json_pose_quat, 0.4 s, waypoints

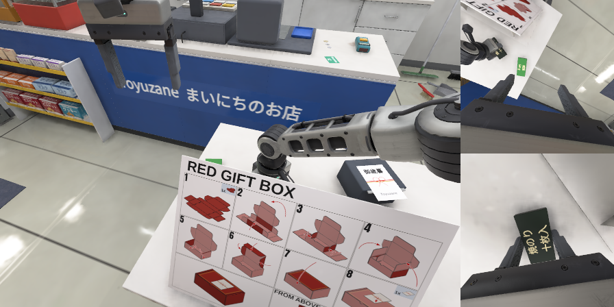R 489 -36 817, 0 0 -100, -75 66 0, 56. L 460 204 1165, 0 0 -100, -7 100 0, 89. Base. Head 8 45. Camera 120 11 1349, 70 10 -71, 14 -99 0
{"right": {"position": [0.489, -0.036, 0.817], "rotation": [0.000, 0.411, -0.912, 0.000], "gripper": 0.056}, "left": {"position": [0.460, 0.204, 1.165], "rotation": [0.000, -0.037, 0.999, -0.001], "gripper": 0.089}, "base": [0.000, 0.000, 0.000], "head": [0.139, 0.787]}

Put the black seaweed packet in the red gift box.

{"right": {"position": [0.489, -0.036, 0.818], "rotation": [0.001, 0.411, -0.912, 0.000], "gripper": 0.052}, "head": [0.132, 0.787]}
